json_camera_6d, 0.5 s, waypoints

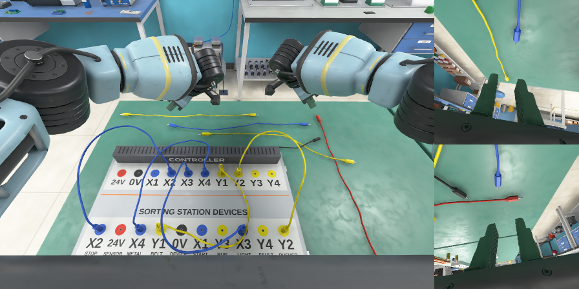R 312 -146 621, 63 37 68, -18 -78 59, 25. L -147 -135 612, -59 24 77, -38 76 -53, 25. Base. Head 0 51. Camera 1359, 0 -63 -78
{"right": {"position": [0.312, -0.146, 0.621], "rotation": [-0.755, 0.499, 0.427, -0.182, -0.784, 0.593], "gripper": 0.025}, "left": {"position": [-0.147, -0.135, 0.612], "rotation": [0.715, 0.603, 0.354, -0.381, 0.761, -0.525], "gripper": 0.025}, "base": [0.000, 0.000, 0.000], "head": [-0.001, 0.891]}

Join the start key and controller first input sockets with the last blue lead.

{"right": {"position": [0.311, -0.098, 0.682], "rotation": [-0.665, 0.575, 0.477, -0.215, -0.758, 0.615], "gripper": 0.025}, "left": {"position": [-0.146, -0.087, 0.672], "rotation": [0.610, 0.695, 0.380, -0.450, 0.699, -0.556], "gripper": 0.025}, "base": [0.000, 0.000, 0.000], "head": [-0.001, 0.891]}
